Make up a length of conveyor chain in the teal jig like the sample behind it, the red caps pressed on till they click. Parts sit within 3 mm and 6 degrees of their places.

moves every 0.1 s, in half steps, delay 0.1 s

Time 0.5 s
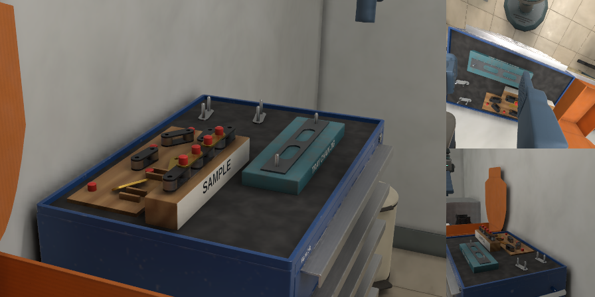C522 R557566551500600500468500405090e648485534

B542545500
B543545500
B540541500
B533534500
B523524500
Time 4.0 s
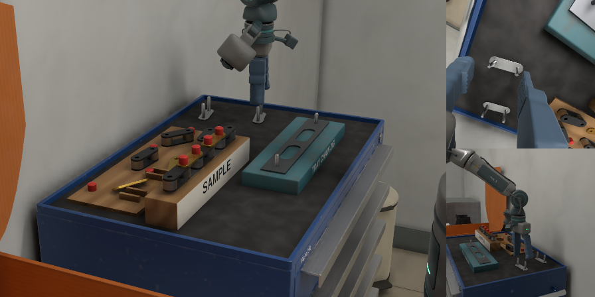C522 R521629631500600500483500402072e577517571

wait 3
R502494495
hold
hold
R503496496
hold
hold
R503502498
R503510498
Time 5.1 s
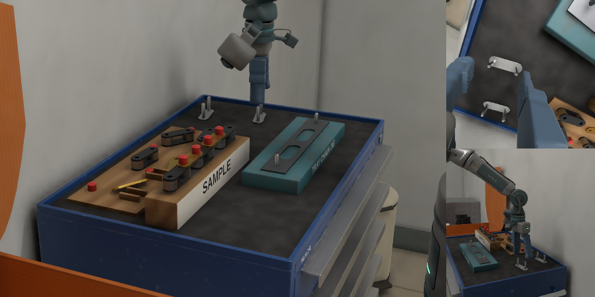C522 R521629631500600500483500402072e578517571

R503522498
R503532498
R503534498
R503530496501500502500
R503518496
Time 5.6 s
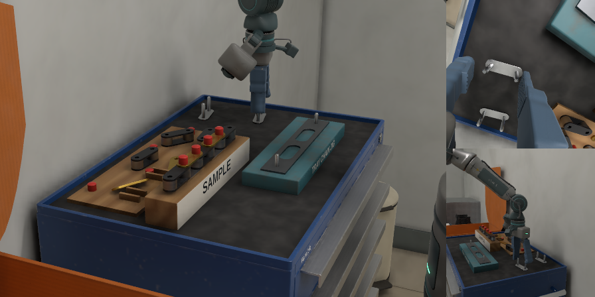C522 R521636631500600500483500402072e576519573

R501506497
R501500497
R501498497
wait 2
R502496499500500500476
hold
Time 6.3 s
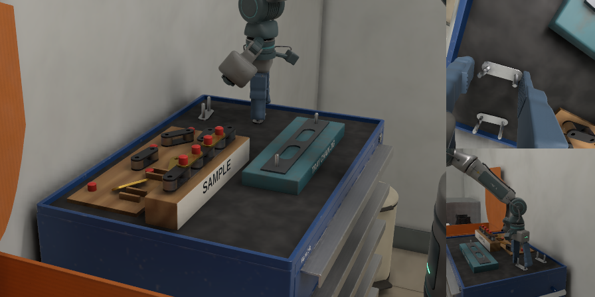C522 R521638631500600500483500402072e576520573

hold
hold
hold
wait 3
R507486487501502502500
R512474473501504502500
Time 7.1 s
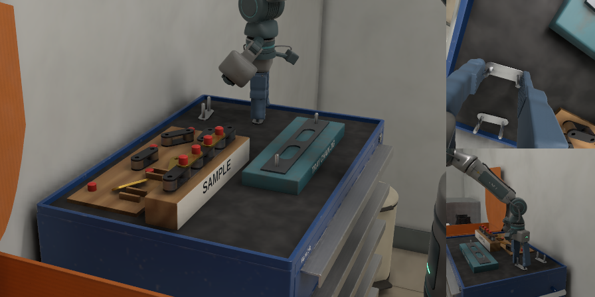C522 R521638631500600500482500402058e576519573

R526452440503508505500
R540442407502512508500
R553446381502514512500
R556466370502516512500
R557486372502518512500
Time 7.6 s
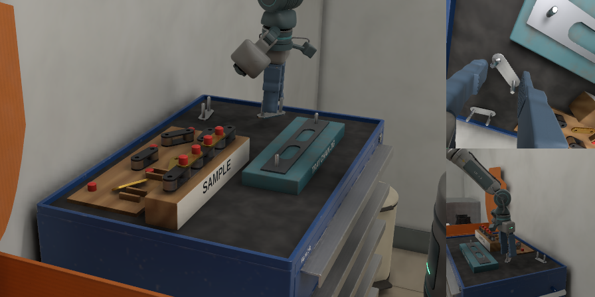C522 R530627611492600503474501404048e589501555

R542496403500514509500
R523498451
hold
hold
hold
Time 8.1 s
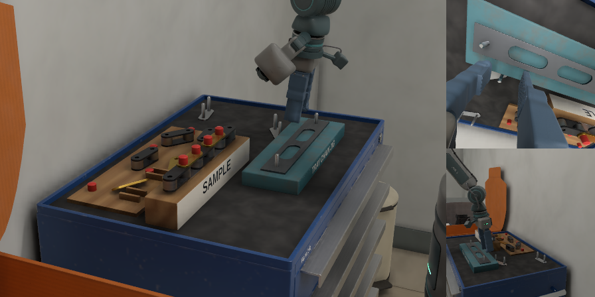C522 R537626596488599504466500406048e595495548

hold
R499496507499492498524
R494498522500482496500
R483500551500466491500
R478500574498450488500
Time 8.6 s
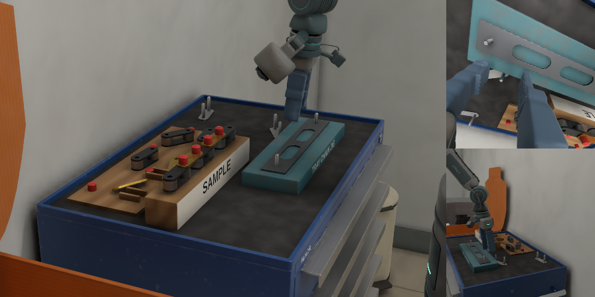C522 R535626600490599503478500402072e592498551

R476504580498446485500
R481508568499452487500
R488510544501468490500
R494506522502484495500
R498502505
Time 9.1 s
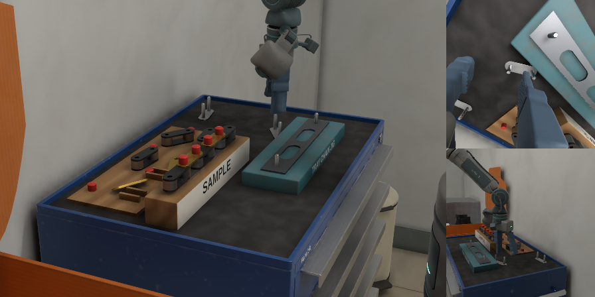C522 R531628615500600499512499401072e584507562

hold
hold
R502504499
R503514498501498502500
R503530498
